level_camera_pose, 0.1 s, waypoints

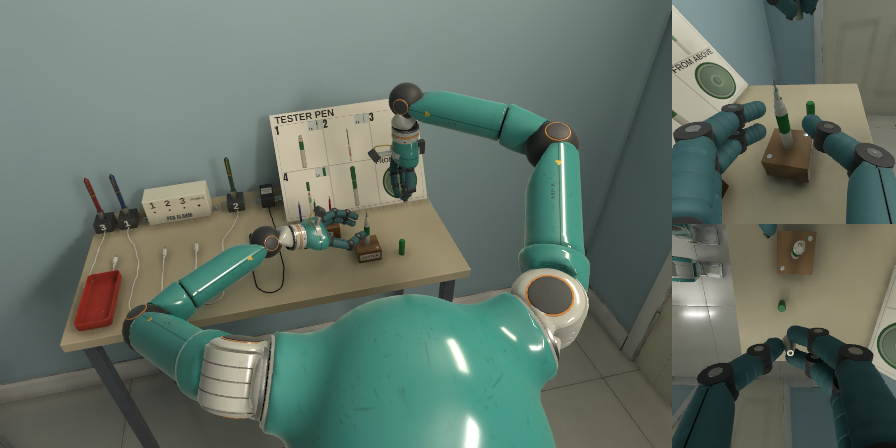R 121 673 951, 1 100 0, -27 0 96, 1, tips 0 -8 146, 12 11 148, -12 8 146. L 4 755 930, 85 24 46, 41 21 -89, 32, tips 0 25 146, 12 -24 147, -12 -24 147. Base. Camera 863, -4 62 78, 100 6 0
R530668488501600500473500596001t500500500i500500500m500500500 L501689483585524546541521411032t500500500i500500500m500500500 B500500500

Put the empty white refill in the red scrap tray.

R531668488497600500497500600001t500503499i500499499m500498499 L501686482583534544535531412031 B500501500
